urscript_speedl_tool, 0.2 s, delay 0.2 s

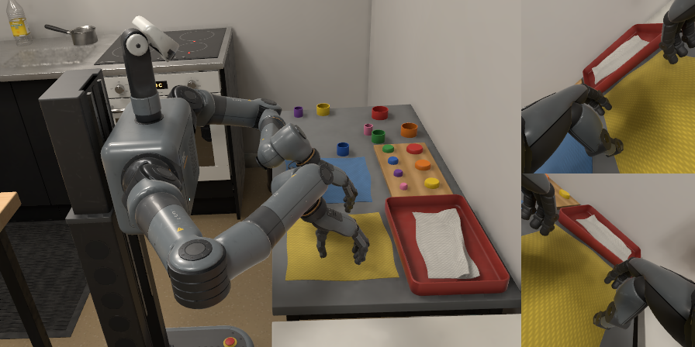R 133 778 931, 0 100 0, 100 0 -3, 59, tips 16 9 124, 27 84 125, 6 85 125, -16 85 121. L 140 776 1115, 1 100 0, -100 1 3, 59, tips 17 -9 123, 27 -85 125, 6 -85 125, -16 -85 121. Base. Camera 829, -3 51 86, 100 7 0

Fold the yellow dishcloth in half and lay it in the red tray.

speedl(in_tool([-0.008, 0.004, 0.055, 0.00, 0.00, 0.00]), a=5) # right
rq_move(97) # right
set_thumb([0.000, 0.000, 0.000]) # right
set_index([0.000, 0.000, 0.000]) # right
set_middle([0.000, 0.000, 0.000]) # right
set_ring([0.000, 0.000, 0.000]) # right
speedl(in_tool([0.013, -0.001, 0.056, 0.00, 0.00, 0.00]), a=5) # left
rq_move(96) # left
set_thumb([0.000, 0.000, 0.000]) # left
set_index([0.000, 0.000, 0.000]) # left
set_middle([0.000, 0.000, 0.000]) # left
set_ring([0.000, 0.000, 0.000]) # left
set_base([0.000, 0.000, 0.00])
